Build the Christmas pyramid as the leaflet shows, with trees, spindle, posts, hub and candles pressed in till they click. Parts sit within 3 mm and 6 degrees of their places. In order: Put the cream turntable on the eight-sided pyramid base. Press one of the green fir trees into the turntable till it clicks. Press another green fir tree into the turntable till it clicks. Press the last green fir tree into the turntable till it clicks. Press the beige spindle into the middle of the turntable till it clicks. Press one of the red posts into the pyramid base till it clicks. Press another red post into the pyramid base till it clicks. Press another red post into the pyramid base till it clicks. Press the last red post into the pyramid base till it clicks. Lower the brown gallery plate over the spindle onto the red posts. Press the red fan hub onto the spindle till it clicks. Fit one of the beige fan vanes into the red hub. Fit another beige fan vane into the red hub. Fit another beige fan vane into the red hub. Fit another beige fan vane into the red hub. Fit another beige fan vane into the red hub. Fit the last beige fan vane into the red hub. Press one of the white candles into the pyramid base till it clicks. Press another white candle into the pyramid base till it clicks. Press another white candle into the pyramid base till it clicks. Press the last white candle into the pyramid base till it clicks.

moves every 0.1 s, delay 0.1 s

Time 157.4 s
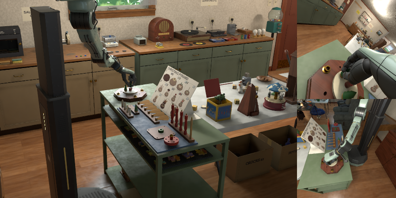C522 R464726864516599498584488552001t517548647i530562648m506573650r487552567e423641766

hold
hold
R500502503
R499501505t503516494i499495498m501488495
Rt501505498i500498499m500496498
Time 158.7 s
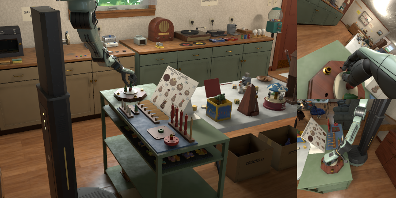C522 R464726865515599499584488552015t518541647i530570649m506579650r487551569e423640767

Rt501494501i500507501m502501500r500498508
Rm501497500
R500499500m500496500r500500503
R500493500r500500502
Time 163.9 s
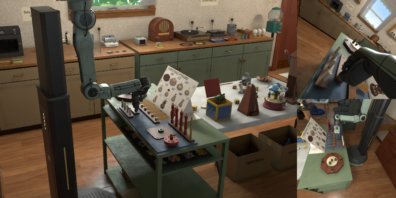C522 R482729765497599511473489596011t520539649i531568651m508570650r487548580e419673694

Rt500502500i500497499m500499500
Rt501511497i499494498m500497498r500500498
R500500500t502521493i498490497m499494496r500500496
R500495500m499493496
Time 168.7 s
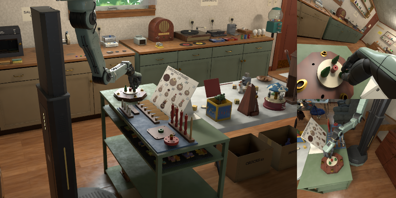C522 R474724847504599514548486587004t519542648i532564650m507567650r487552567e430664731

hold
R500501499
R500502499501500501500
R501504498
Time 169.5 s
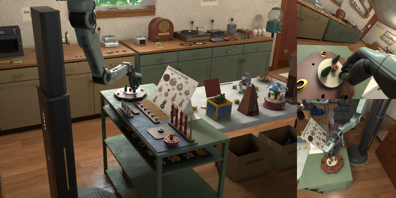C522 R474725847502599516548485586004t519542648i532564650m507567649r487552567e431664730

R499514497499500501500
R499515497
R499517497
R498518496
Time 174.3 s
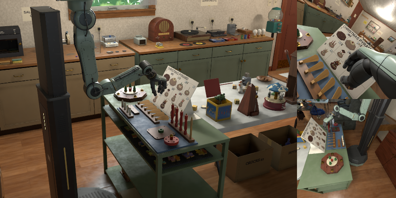C522 R519702760505599513567487573026t519533649i530579650m508579650r486548579e423672696

R526498452497507500500
R526498452498507500500
R526498452498507500500
R526497452498506500500
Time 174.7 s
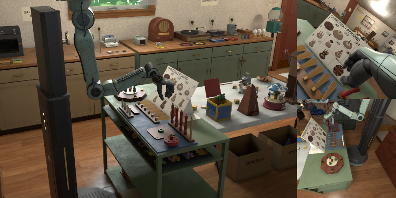C522 R530701739506599510574488566026t519533649i530579650m508579650r486548579e426672694

R526497452498506500500
R526498452498505500500
R526499452498504500500
R526499452498504500500
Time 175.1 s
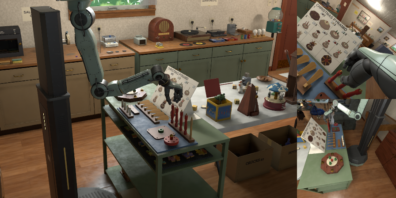C522 R542699718507599508579489560026t519533649i530579650m508579650r486548579e434671692

R526499452498504500500
R526499452499504500500
R525499452499504500500
R525499453499503500500
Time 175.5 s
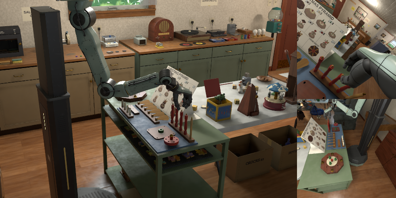C522 R554699697507600507583490556026t519533649i530579650m508579650r486548579e445668687

R524500454499503500500
R521501460
R517501468499502500500
R511502480
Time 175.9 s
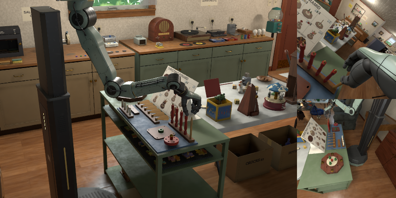C522 R564700678507600506585491553026t519533649i530579650m508579650r486548579e456663680

R505503491
R501503497
hold
hold
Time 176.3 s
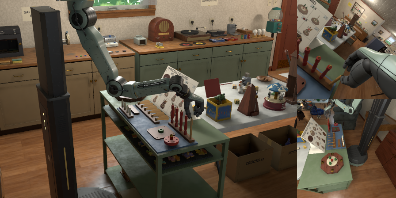C522 R566701674507600506585491552026t519533649i530579650m508579650r486548579e459662677

hold
hold
R499501500499500500500
R497504500498500500500
R497511500498500501500
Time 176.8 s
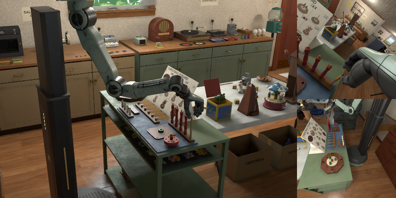C522 R566701674507600504585492552026t519533649i530579650m508579650r486548579e459662678

R499517500t500502500i500499500m500498500
R500517500t500505500i500496500m500494500
R500514500t500505500
R500507500t500505500i500495500m500494500
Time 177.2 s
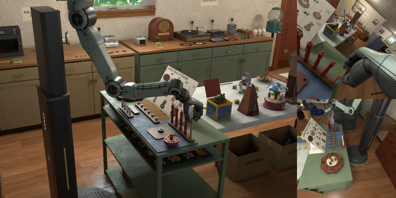C522 R566708674506600503585494552021t519536649i530577650m508576650r486548579e458662678

Rt500505500i500495500m500494500
Rt500504500i500495500m500494500
Rt500505500i500495500m500494499
Rt500505500i500495500m500494499
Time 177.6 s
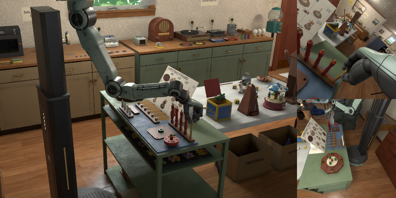C522 R566709674506600503585493552009t519542649i531571650m508568650r486548579e458662678

Rt500505500i500495500m500495500
Rt500501500i500499500m500499500
Rt500505498i499498499m500500499
Rt501509497i499496498m500498498r500500497
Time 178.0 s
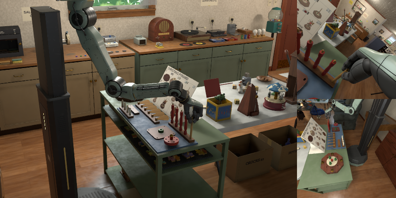C522 R566709674506600503585493552003t519544649i531568650m508564650r486548579e458662678

R500499500t501512496i499494498m500496498r500500496
R500494500t501510497i499494498m500496498
R500489500t501510497i499493498m500496498r500500497
R500486500r500500497
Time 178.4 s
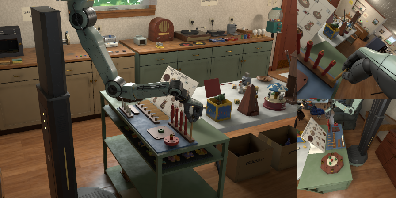C522 R566707674506600503585493552000t519547648i531568650m508563649r486548576e458662678

R500486501i498492497r500500497
R500491501t502510497r500501497
R500497500r500501497
hold
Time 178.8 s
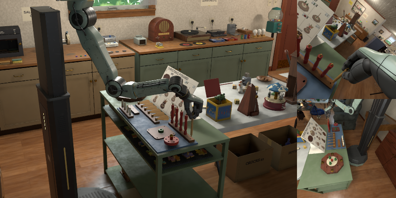C522 R566702674506600503585493552000t519547648i531568650m508562648r486549572e458662678

Rm500498500r500501497
R500499500
R499494501
R496487503r500502498
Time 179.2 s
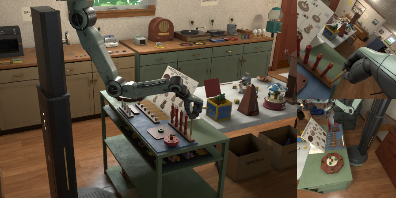C522 R566702674506600503585493552000t519547648i531568650m508562649r486550569e458662678

R486479509
R475473516
R467475525
R464480533
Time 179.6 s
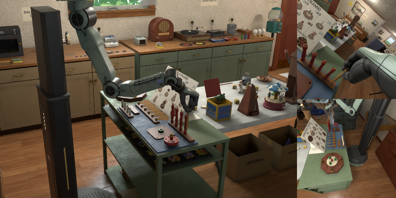C522 R558692678507600503585493552000t519547648i531568650m508562649r486552567e454664680

R465484539
R467488543501499502500
R469490545
R470491546501499501500
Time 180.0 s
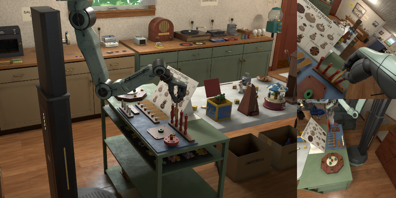C522 R542686696506600503585493552000t519547648i531568650m508562649r486552567e442669687

R472493547
R474494548
R476494550501499501500
R477495550
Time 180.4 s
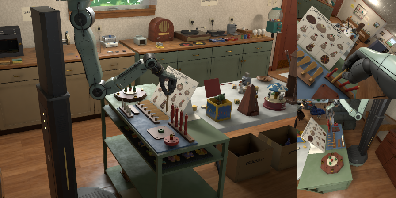C522 R530682716506600503585493553000t519547648i531568650m508562649r486552567e431672692

R478496550
R479496550502500500500
R480496551
R480496551502499500500
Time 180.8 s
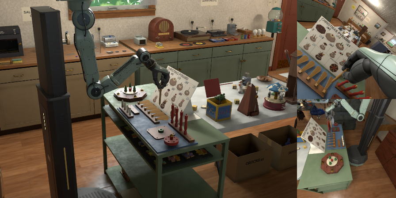C522 R521681736505600504585493553000t519547648i531568650m508562649r486552567e425672695

R481497551
R481497551
R481497551
R481497551
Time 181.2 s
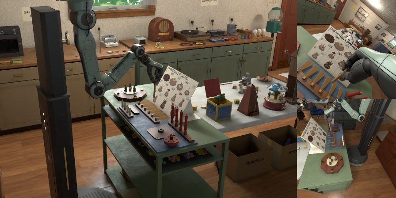C522 R512679758506600505584493553000t519547648i531568650m508562649r486552567e425672698

R481498551502500500500
R481498552
R480499551
R480499551
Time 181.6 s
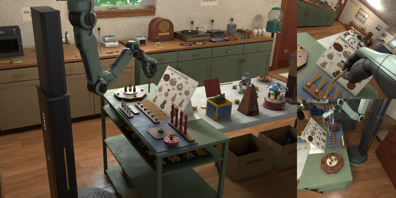C522 R502678783506600506585492553000t519547648i531568650m508562649r486552567e428671705

R480500551
R479500551502500500500
R478501550
R478501549
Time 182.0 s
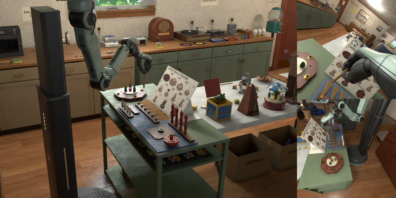C522 R493678806506600507585491553000t519547648i531568650m508562649r486552567e430669717

R477502549
R476503549501500499500t503510497i498491497m500499500
R475505548
R474507547502500500500
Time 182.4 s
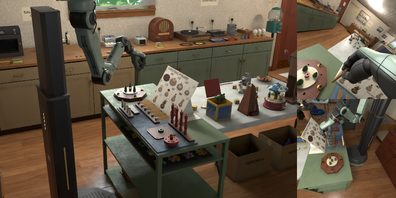C522 R482680828507600507585490552000t520547648i531568650m508562649r486552567e429665729

R473511546502501500500
R473515543
R476521535
R481526525
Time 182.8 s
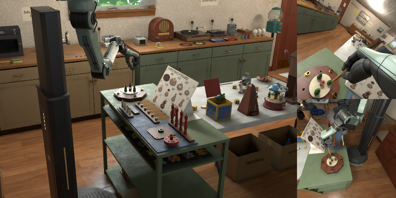C522 R470685847507599508585490551000t520547648i531568650m508562649r486552567e426659742

R489524513501500500500
R497517504
R501509500
hold
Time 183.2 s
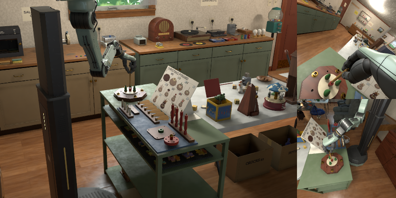C522 R466694852507599509585490551000t520547648i531568650m508562649r486552567e424658745

hold
R500500499
hold
hold
hold
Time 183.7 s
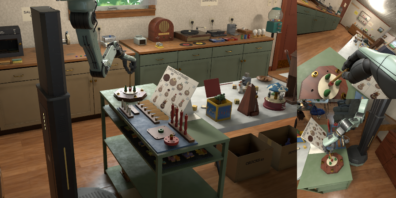C522 R466695852507599509585489551000t520547648i531568650m508562649r486552567e424658744

R500501500
R500503500499500500500
R499505500498500500500
R499505500
R499505499
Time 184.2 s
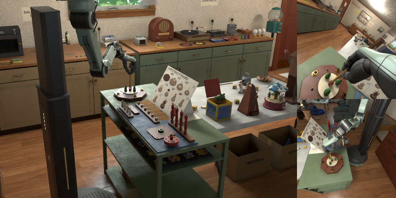C522 R466696852507599508585490551000t520547648i531568650m508562649r486552567e424658745

R499505499
hold
R500501500
hold
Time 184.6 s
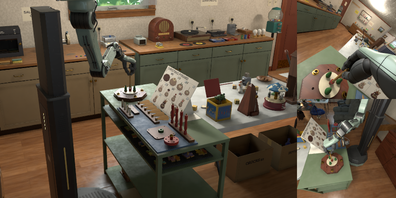C522 R465698852507599507585490551000t520547648i531568650m508562649r486552567e424658745

hold
Rt502508498i499492498
Rt501503499i499497499m500500499
Rt500499500i500501500m500501500
hold
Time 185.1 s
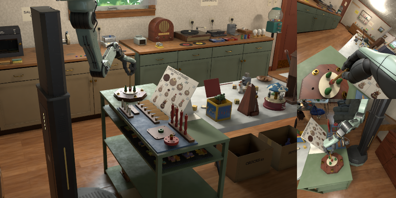C522 R465698852507599507585490551000t520546649i531568650m508562649r486552567e424658744

Rt500499500i500501500
Ri500501500m500502501
Rt500497500i499502500m500504501
Rt500494500i499506499m500511500r500499503
Rt500491500i499509499m500516500r500497507
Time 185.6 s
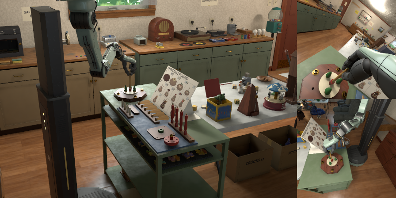C522 R465698852507599507585490551004t519544649i531571651m508564650r486552567e424658744

Rt500493500i500506499m500511500r500497508
Ri501501500m500504501r500498508
Rt500499500r500499506
Rm500499500
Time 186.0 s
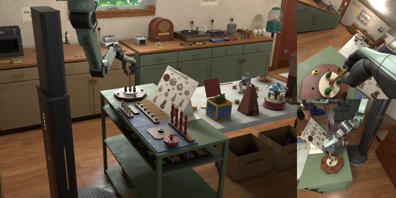C522 R465698852507599507585490551022t519536649i531578650m508577650r487549576e424658744

R500494500i500499500r500500502
R500486500
R500476500
R501469500501500500500
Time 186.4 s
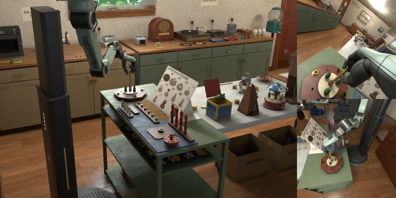C522 R465694852507599507585490551021t519536649i531576650m508576650r487549579e424658745

R504469502502497501500
R508475504503495501500
R511489507499498500500
R510503508494502500500
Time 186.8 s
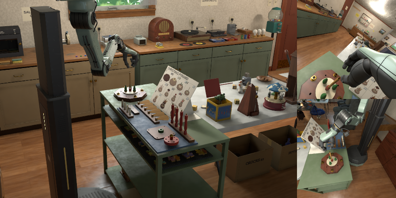C522 R468682853506599511583489555021t519536649i531576650m508576650r487549579e426657746

R507511507494504500500
R503513503497503500500
R500509500
hold
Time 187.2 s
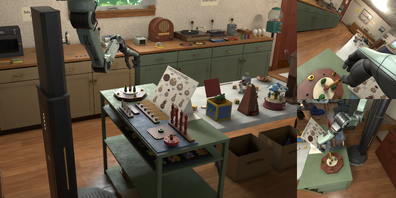C522 R470687856506600503585493552021t519536649i531576650m508576650r487549579e427653752

hold
hold
hold
R501501500
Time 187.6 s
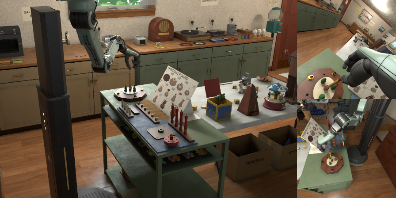C522 R470687855506600504585493552021t519536649i531576650m508576650r487549579e427653752

R501503500
R501505500
R500505500
R500505500
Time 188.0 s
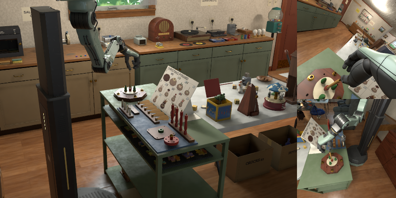C522 R470688855506600504585493552021t519536649i531576650m508576650r487549579e427653752

R500506500
R500507499
R500509499
R500511499t500497501
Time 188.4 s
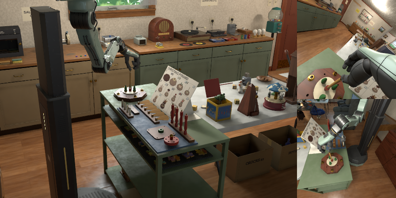C522 R470689856506600504585493552018t519539648i531576650m508576650r487549579e427653752

R500512499
R500512499t501493502
R500501500t501492502
Rt501491502
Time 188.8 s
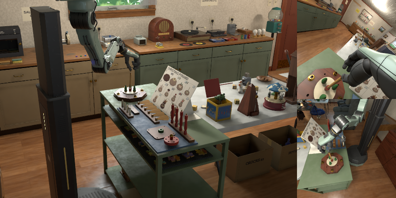C522 R470690855506600504585493552017t519540647i531576650m508576650r487549579e427653751

Rt500493501
Rt500496501
R500503499
hold
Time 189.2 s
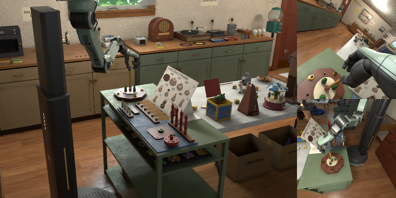C522 R470689856506600504585493552024t519533649i531576650m508576650r487549579e427653752

R500501499t500495500i500504500m500504500
R500495499t501493500i500505500m500505500
R502487497t500493500
R505478491t500499500
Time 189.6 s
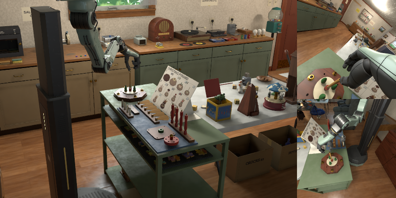C522 R470688855506600504585493552033t520528649i531580650m508580650r487549579e427653752

R511474482500499500500t500503499
R518476470500498500500
R524481461499497500500t500503500
R527486456499497500500
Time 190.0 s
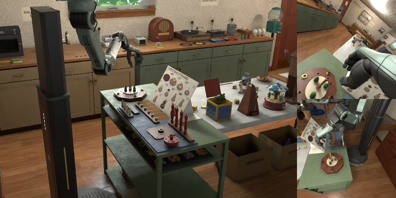C522 R475678848506600504585492553032t520530648i531581650m508581650r487549579e429655748

R527490455500497500500
R527494454500496500500
R527496453499496500500
R526498453499496500500
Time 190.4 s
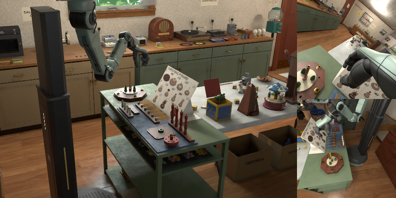C522 R489673826506600505581492558031t520531649i531581650m508581650r487549579e433661735

R526500453499496500500
R525503453499496500500
R524505453500496500500
R523506453500496500500
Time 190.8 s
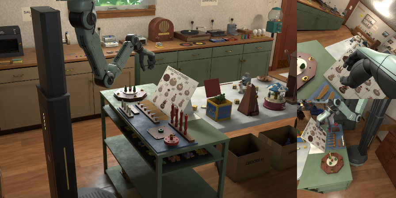C522 R500674805506600505577492563031t520531649i531581650m508581650r487549579e435666723

R522507452499497500500
R521509452499497500500
R521510453500497500500
R522510453500497500500
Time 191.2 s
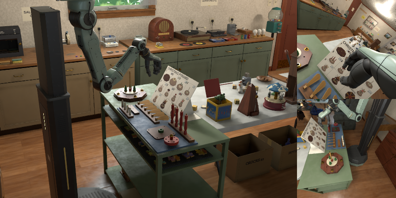C522 R509676787506600505574492567031t520531649i531581650m508581650r487549579e435669711

R522510452
R522510453499499500500
R522511453499498500500
R522511453
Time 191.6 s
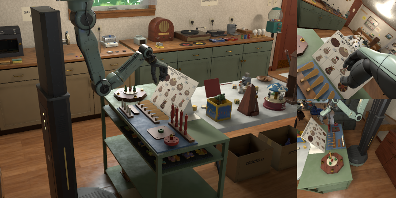C522 R520681764505600506571492570031t520531649i531581650m508581650r487549579e434671703

R522510453499499500500
R523511454
R524513455
R523515455499500500500
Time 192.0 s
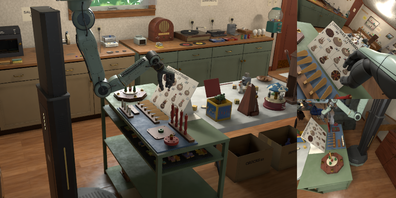C522 R530686743505600506570493571031t520531649i531581650m508581650r487549579e435671698

R522518458
R519522464500499500500
R514523473
R507520486
